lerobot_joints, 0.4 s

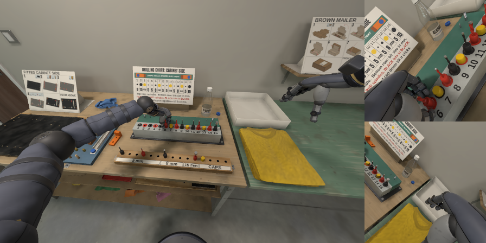R joints 1 113 13 108 108 -59 13, 480 -400 337, 0 0 -100, 98 17 0, 96, tips 15 -12 123, 21 106 124, 4 106 125, -13 107 122, -28 104 102. L joints 75 30 -79 80 62 -57 25, 663 94 93, 0 0 -100, -89 46 0, 29, tips 15 -25 124, 20 -69 126, 4 -69 125, -12 -68 122, -27 -69 109. Torso joints 662. Base. Camera 134 -1 581, 75 0 -66, -1 -100 0
{"right_j1.pos": 1.3, "right_j2.pos": 112.7, "right_j3.pos": 12.6, "right_j4.pos": 107.7, "right_j5.pos": 108.2, "right_j6.pos": -59.3, "right_j7.pos": 13.1, "right_grip.pos": 100, "right_thumb_x.pos": 15.0, "right_thumb_y.pos": -12.0, "right_thumb_z.pos": 123.1, "right_index_x.pos": 21.1, "right_index_y.pos": 105.7, "right_index_z.pos": 124.2, "right_middle_x.pos": 4.0, "right_middle_y.pos": 106.3, "right_middle_z.pos": 125.3, "right_ring_x.pos": -12.5, "right_ring_y.pos": 106.7, "right_ring_z.pos": 121.6, "right_little_x.pos": -28.2, "right_little_y.pos": 104.4, "right_little_z.pos": 102.2, "left_j1.pos": 74.7, "left_j2.pos": 30.1, "left_j3.pos": -78.8, "left_j4.pos": 79.6, "left_j5.pos": 61.7, "left_j6.pos": -56.6, "left_j7.pos": 25.1, "left_grip.pos": 30, "left_thumb_x.pos": 15.0, "left_thumb_y.pos": -24.6, "left_thumb_z.pos": 124.0, "left_index_x.pos": 20.4, "left_index_y.pos": -68.9, "left_index_z.pos": 125.6, "left_middle_x.pos": 4.0, "left_middle_y.pos": -68.7, "left_middle_z.pos": 125.3, "left_ring_x.pos": -12.4, "left_ring_y.pos": -67.5, "left_ring_z.pos": 121.7, "left_little_x.pos": -27.5, "left_little_y.pos": -69.3, "left_little_z.pos": 109.3, "t1.pos": 661.7, "forward.pos": 0.0, "left.pos": 0.0, "turn_left.pos": 0.0}

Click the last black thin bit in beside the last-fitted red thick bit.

{"right_j1.pos": 1.4, "right_j2.pos": 112.6, "right_j3.pos": 12.5, "right_j4.pos": 107.8, "right_j5.pos": 108.1, "right_j6.pos": -59.4, "right_j7.pos": 13.1, "right_grip.pos": 100, "right_thumb_x.pos": 14.9, "right_thumb_y.pos": -12.0, "right_thumb_z.pos": 123.1, "right_index_x.pos": 21.1, "right_index_y.pos": 105.6, "right_index_z.pos": 124.3, "right_middle_x.pos": 3.9, "right_middle_y.pos": 106.3, "right_middle_z.pos": 125.3, "right_ring_x.pos": -12.6, "right_ring_y.pos": 106.7, "right_ring_z.pos": 121.6, "right_little_x.pos": -28.2, "right_little_y.pos": 104.3, "right_little_z.pos": 102.2, "left_j1.pos": 76.4, "left_j2.pos": 30.3, "left_j3.pos": -77.8, "left_j4.pos": 80.4, "left_j5.pos": 62.9, "left_j6.pos": -58.8, "left_j7.pos": 24.9, "left_grip.pos": 30, "left_thumb_x.pos": 15.2, "left_thumb_y.pos": -25.4, "left_thumb_z.pos": 124.0, "left_index_x.pos": 20.1, "left_index_y.pos": -68.5, "left_index_z.pos": 125.4, "left_middle_x.pos": 4.3, "left_middle_y.pos": -68.5, "left_middle_z.pos": 125.5, "left_ring_x.pos": -12.4, "left_ring_y.pos": -68.9, "left_ring_z.pos": 122.0, "left_little_x.pos": -27.3, "left_little_y.pos": -70.5, "left_little_z.pos": 109.3, "t1.pos": 661.7, "forward.pos": 0.0, "left.pos": 0.0, "turn_left.pos": 0.0}
